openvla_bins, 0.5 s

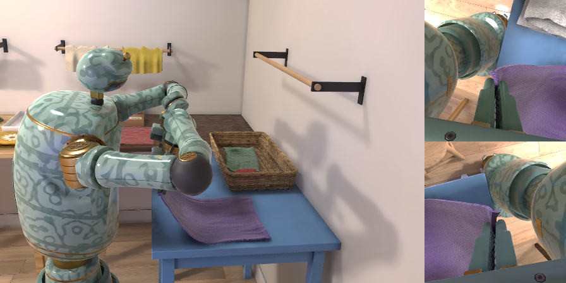R -150 143 1203, -28 92 29, -95 -22 -23, 4. L -184 64 1435, -28 92 28, 95 22 22, 4. Base. Camera 715, 4 -94 -33

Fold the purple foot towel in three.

136 136 132 126 123 142 0 135 136 131 126 123 141 0 128 128 128
